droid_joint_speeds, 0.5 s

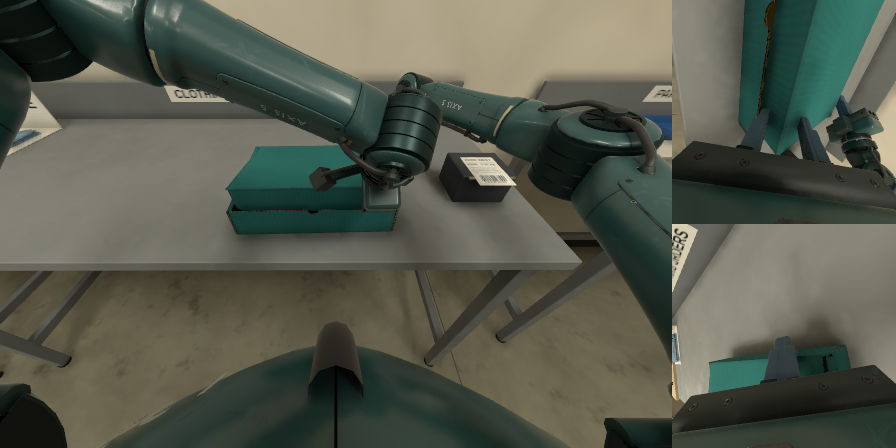R joints 94 14 -99 44 -65 47 28, 722 -54 65, 47 49 -73, 5 -84 -54, 0. L joints 122 1 -109 104 -103 75 17, 462 -62 103, 65 1 -76, 76 2 65, 41. Torso joints 271. Base. Head 0 45. Camera 110 0 362, 71 0 -71, 0 -100 0

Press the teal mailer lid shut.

[0.00, 0.00, 0.00, 0.00, 0.00, 0.00, 0.00, 1.00, -0.01, -0.02, -0.03, 0.03, -0.06, 0.00, 0.07, 0.63, 0.000, 0.000, 0.000, 0.000, 0.00, 0.00]
